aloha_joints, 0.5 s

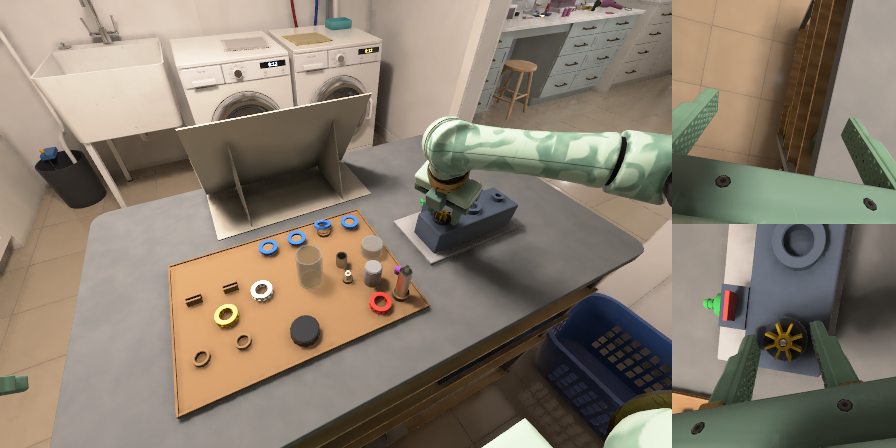R joints 88 68 -89 104 95 -105 142, 497 -446 98, 15 -35 -93, -94 -35 -2, 46. L joints 28 67 -26 122 80 -92 67, 476 363 80, 42 0 -91, 0 -100 0, 110. Torso joints 286. Base. Head -25 44. Camera 162 -35 525, 65 -30 -70, -42 -91 0
[0.490, 1.164, -0.448, 2.122, 1.394, -1.612, 1.178, 1.00, 1.534, 1.190, -1.554, 1.823, 1.657, -1.838, 2.479, 0.41, 0.286, 0.000, 0.000, 0.000, -0.437, 0.769]

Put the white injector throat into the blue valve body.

[0.490, 1.164, -0.449, 2.121, 1.394, -1.612, 1.177, 1.00, 1.596, 1.176, -1.513, 1.895, 1.784, -1.929, 2.324, 0.25, 0.286, 0.000, 0.000, 0.000, -0.437, 0.769]
